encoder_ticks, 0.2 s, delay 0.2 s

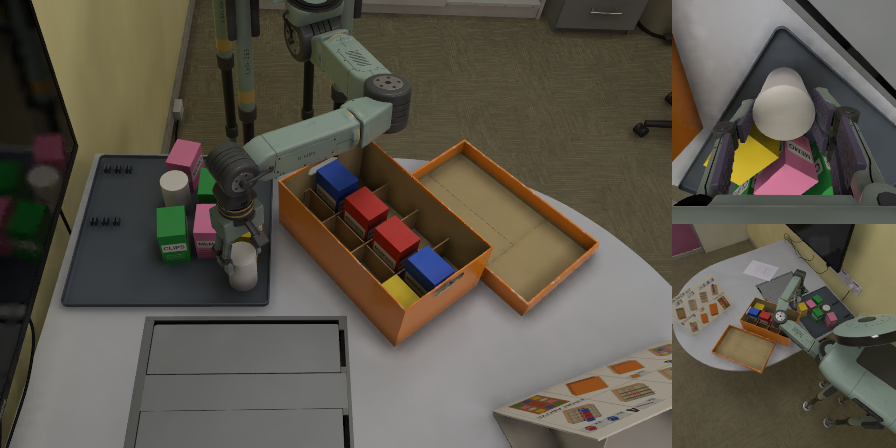R joints -9 101 85 84 79 96 -94, 694 -322 96, 0 0 -100, 30 -96 0, 58. Torso joints 554. Base. Camera 1389 -469 1098, -55 28 -79, 37 93 6
1951,3203,3015,3008,2946,3141,977,58,554,0,0,2048

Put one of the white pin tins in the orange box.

1953,3229,2995,2990,2923,3166,985,54,554,0,0,2048
